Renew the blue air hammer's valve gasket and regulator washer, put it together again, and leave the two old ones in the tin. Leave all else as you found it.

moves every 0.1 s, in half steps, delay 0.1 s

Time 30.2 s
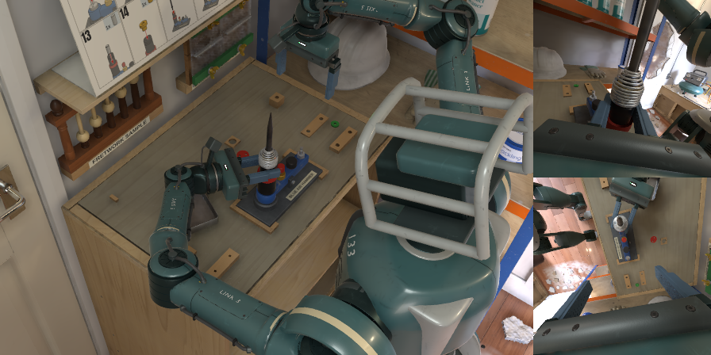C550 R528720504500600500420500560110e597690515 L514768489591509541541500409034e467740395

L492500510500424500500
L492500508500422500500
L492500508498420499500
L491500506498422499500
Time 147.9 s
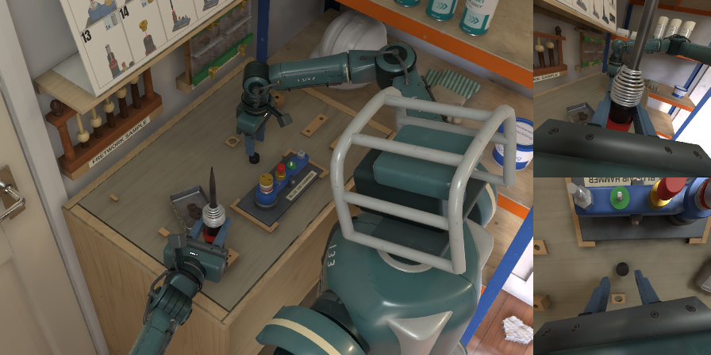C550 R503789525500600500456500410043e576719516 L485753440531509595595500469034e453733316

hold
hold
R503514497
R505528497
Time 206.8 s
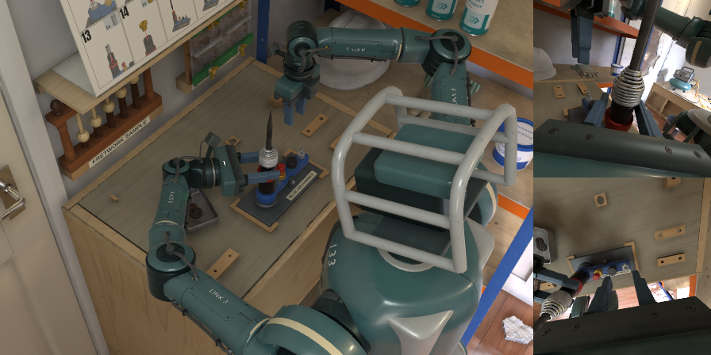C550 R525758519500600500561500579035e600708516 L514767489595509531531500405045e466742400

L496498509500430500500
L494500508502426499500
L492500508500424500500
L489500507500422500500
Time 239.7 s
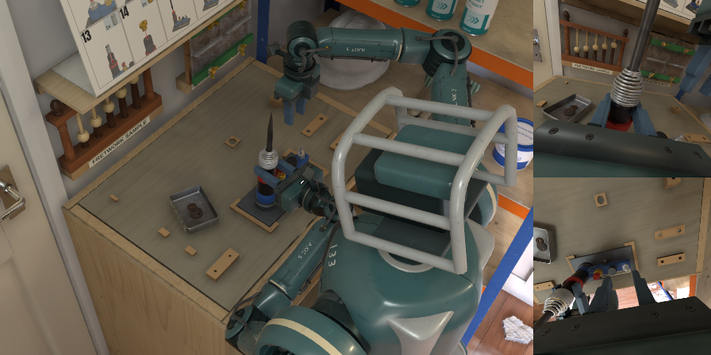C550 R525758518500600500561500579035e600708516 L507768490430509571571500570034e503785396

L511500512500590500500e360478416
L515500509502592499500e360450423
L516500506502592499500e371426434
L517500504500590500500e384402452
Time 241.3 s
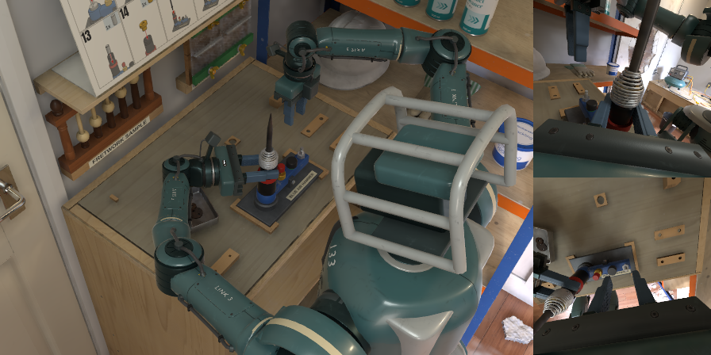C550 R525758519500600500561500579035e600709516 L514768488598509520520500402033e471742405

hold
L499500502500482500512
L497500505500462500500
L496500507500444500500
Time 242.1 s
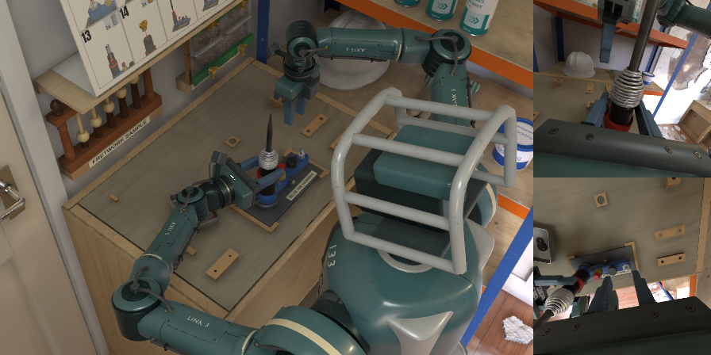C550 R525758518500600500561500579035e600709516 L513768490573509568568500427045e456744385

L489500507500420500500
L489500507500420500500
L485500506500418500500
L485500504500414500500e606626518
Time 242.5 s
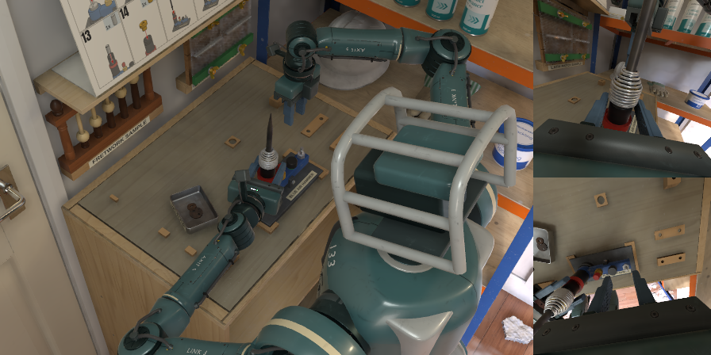C550 R525758518500600500561500579035e600709516 L511768492525509596597500474045e459763373

L482500501500406500500e629608545
L483500498500400500500e650584568
L483500496500396500500e663554588
L488500493502400499500e654518592
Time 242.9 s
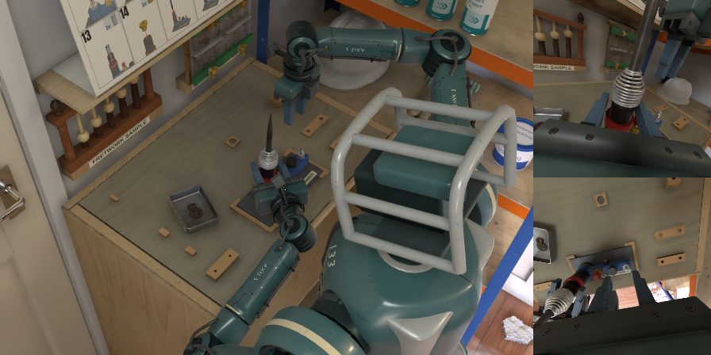C550 R525758518500600500561500579035e600709516 L507769491460509591592500540045e484785381

L496500491502418499500e620490580
L500498494500452500480e562480554
L502498499500496500500
L503498505500536500500
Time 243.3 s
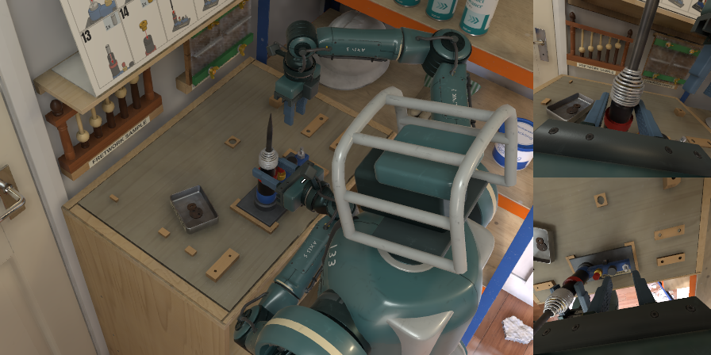C550 R526758519500600500561500579035e600708516 L506769490423509564564500577045e508786396

L506500509501568502500e399506435
L511498510502586501500e367490419
L513498509502592499500e357464417
L514498507502594499491e361438427
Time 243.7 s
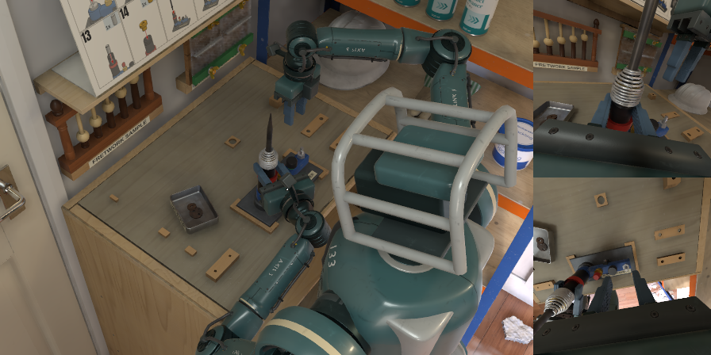C550 R525758518500600500561500579035e600708516 L508769491462509592592501538034e490787385

L517500502502592499500e369412441
L517500495500590500500
L517500494500586500500
L515500494500582500500
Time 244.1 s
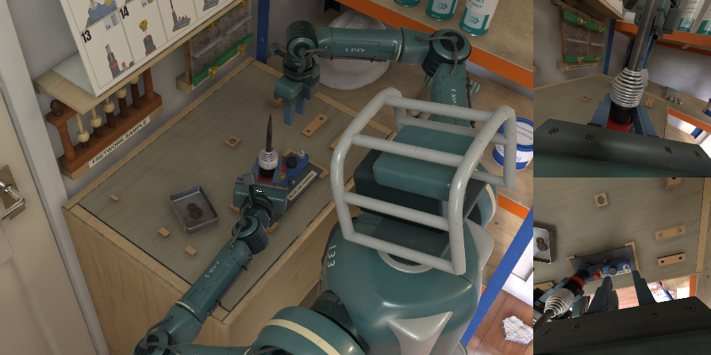C550 R525758518500600500561500579035e600709516 L510769492523509597597500476034e464770373

L514500492500582500500
L510500489498582501500
L508500490498576501500e516434576
L506500490500574500500e539466587
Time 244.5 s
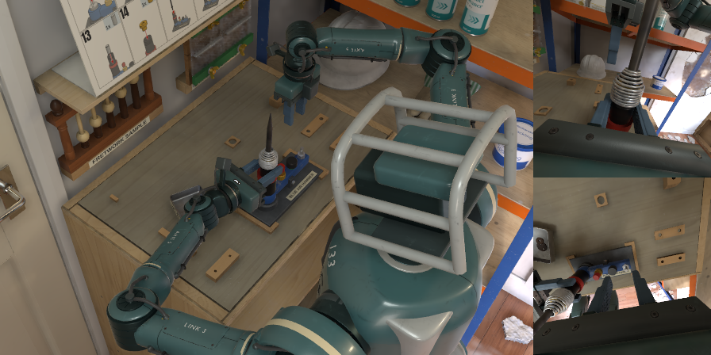C550 R525758518500600500561500579035e600709516 L513768490572509568569500427034e455746381

L506500490500570500500e559492592
L504500491500560500500e570500593
L502500493500546500512
L501500498500514500500
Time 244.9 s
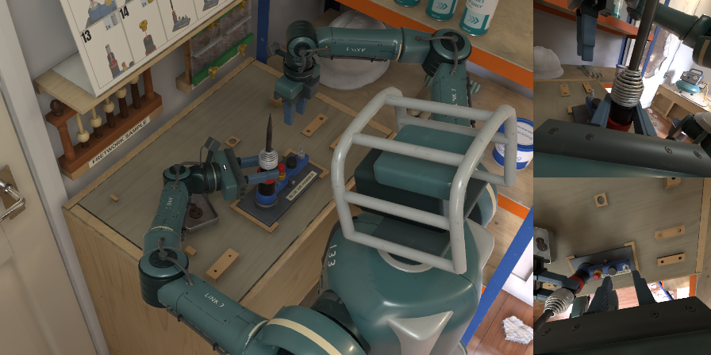C550 R525758519500600500561500579035e600708516 L513768489594509533533500406034e465742399

L501500504500480500500
L500500506500452500500
L498498509500438500500
L496500509500432500500
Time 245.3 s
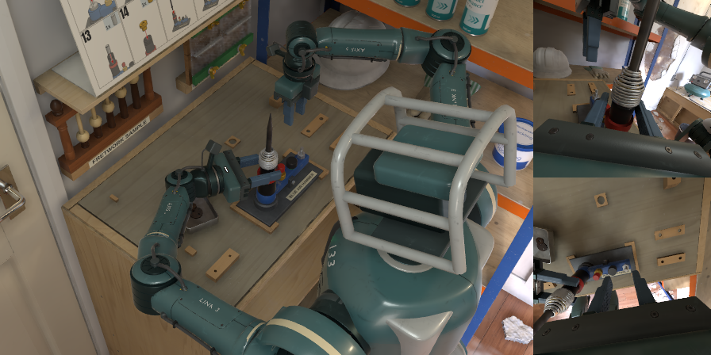C550 R525758518500600500561500579035e600709516 L513768489589509546546500411046e462742395

L494500510500428500500
L492500508500422500500
L491500506500420500500
L489502505500420500500
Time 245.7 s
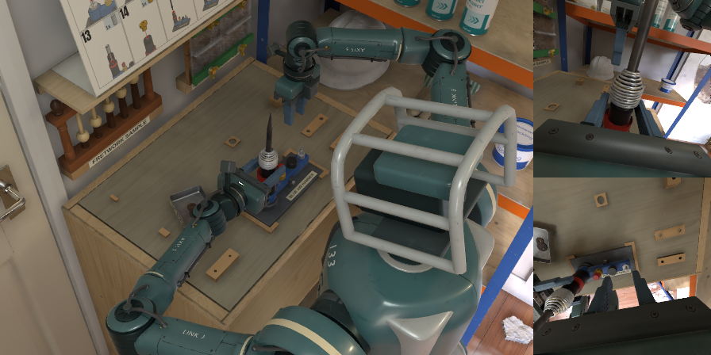C550 R525758518500600500561500579035e600709516 L512768491553509584584500447046e455749378

L486502504500428500500
L486500502500440500480
L492498502500470500500
L501500502500506500500
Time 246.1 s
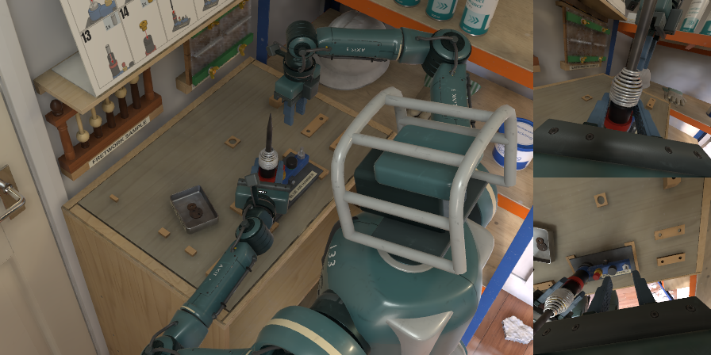C550 R525758518500600500561500579035e600709516 L510768491510509599599500490036e466774373

L508502500500540500500
L514502498500560500500
L514502496500572500500
L513502493500576500500e457370542
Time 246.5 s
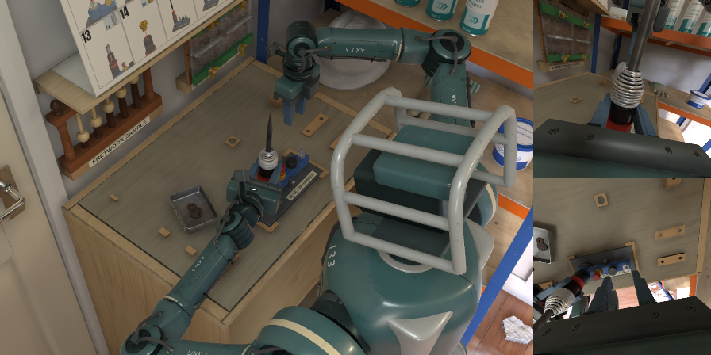C550 R525758518500600500561500579035e600708516 L511768492538509592593500462035e460764373

L510500491500574500500
L508500492498572501500
L508500490498572501500
L506500490500568500500
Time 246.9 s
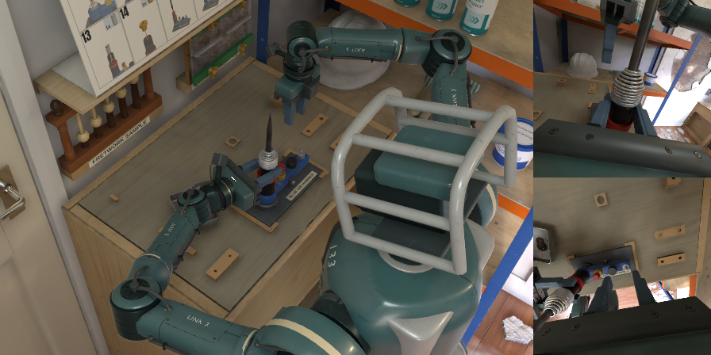C550 R525758518500600500561500579035e600709516 L513768490579509560561500421035e456743384

L504500491500562500500
L502500493500550500500
L500500494500536500500
hold
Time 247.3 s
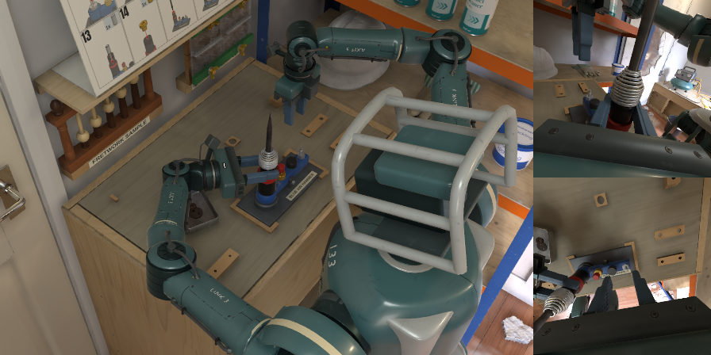C550 R525758518500600500561500579035e600708516 L513768488596509525525500403034e468741402

hold
L502500499499502498500
hold
hold
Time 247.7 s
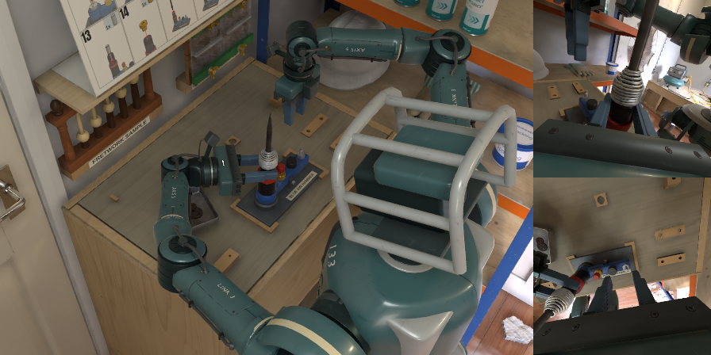C550 R525758518500600500561500579035e600708516 L513768488597509521521500402034e472741406

L502500499500502500525
hold
hold
hold
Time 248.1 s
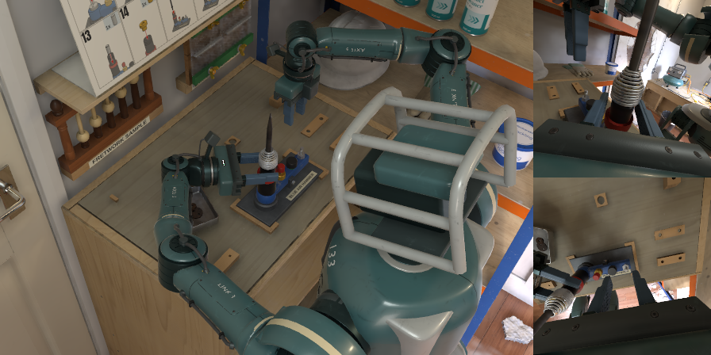C550 R525758519500600500561500579035e600708516 L513768488598509520520500402051e472742406

hold
hold
R502496508500500500540 L493500498
R505484526500500500540 L474500494
R509472543500500500540 L449498486500496500500
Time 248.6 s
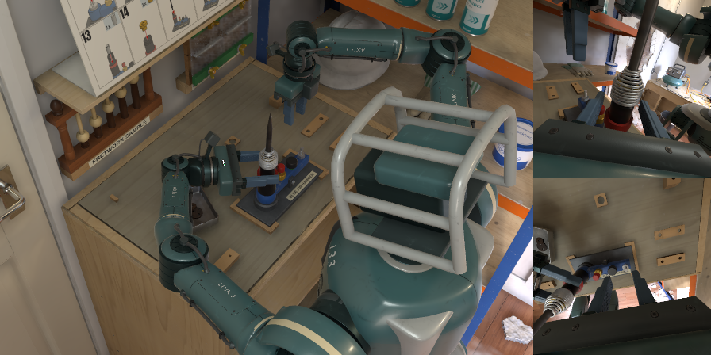C550 R526758519500600500561500579039e600708516 L513768488598509520520500402059e472742406

R510466555500500500540 L431492474500490500500
R510466555500500500540 L424484464500482500540
R509468549502500499540 L435476455500474500540
R509472543502500499535 L448472450500468500540
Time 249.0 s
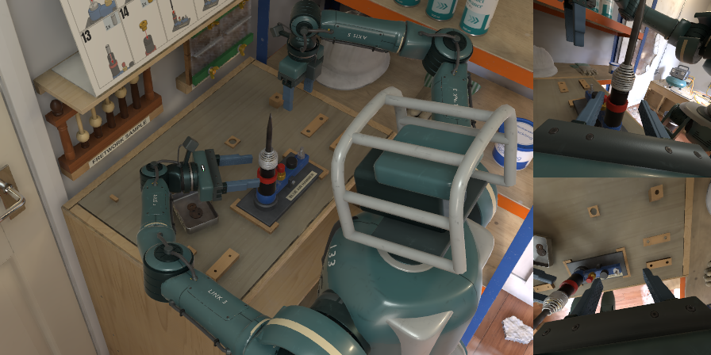C550 R527752528500600499561501579070e600708515 L503767484597509524525500403060e464740399

R508476537 L455468446500464500536e429466378
R507480533 L457468445500462500500e445466374
R504486524 L460470448500464500500e460470386
R503492512 L465474453499468498500e474478401
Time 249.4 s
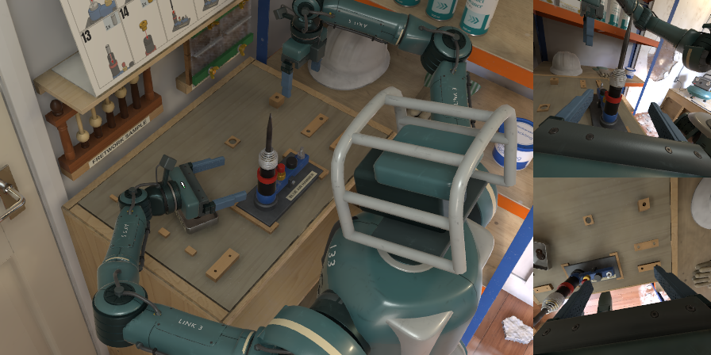C550 R529747536500600499561500579106e599706515 L491761474588509547547500412096e450733373

L474478463500476500500e486488421
L480482472500482500500e493494440
L487490483500490500500e497496464
Le499498488
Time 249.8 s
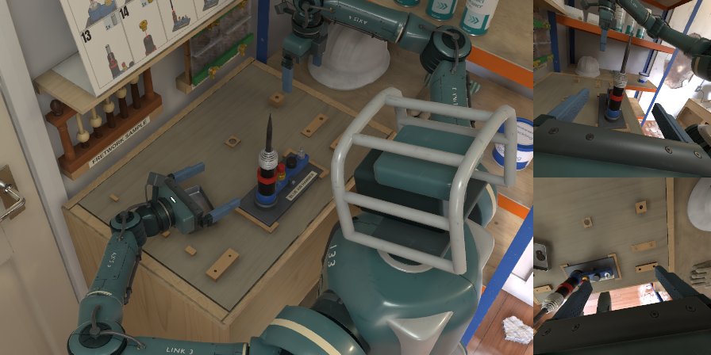C550 R530745539500600500561500579110e599706515 L484755464575509566566500425109e446730356

hold
L501500502500500500500
R500500500 L500500500
hold
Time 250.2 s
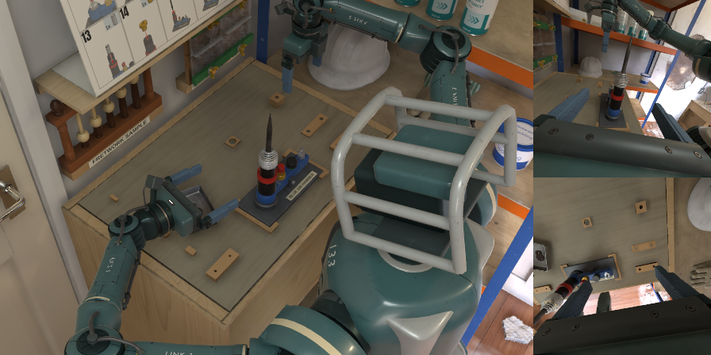C550 R530745539500600500561500579110e599706515 L484755463574509567567500426109e446730354

hold
hold
hold
hold
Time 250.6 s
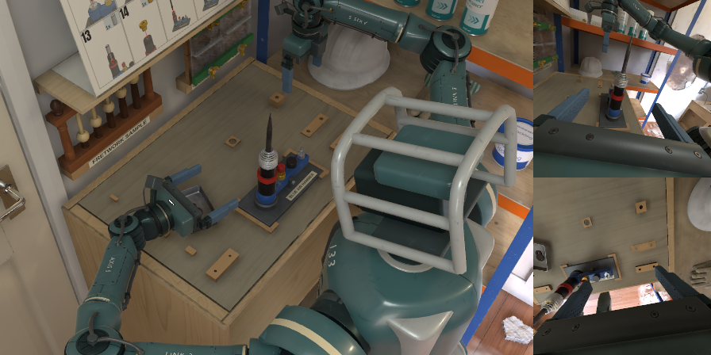C550 R530745539500600500561500579110e599706515 L483755463574509567567500426109e446730354

hold
hold
hold
hold
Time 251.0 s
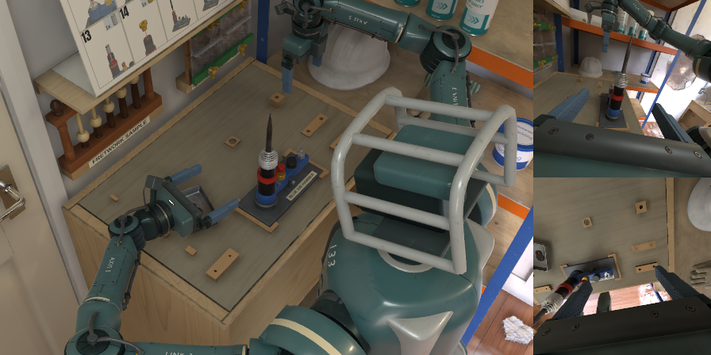C550 R530745539500600500561500579110e599706515 L483755463574509567567500426109e446730354

done
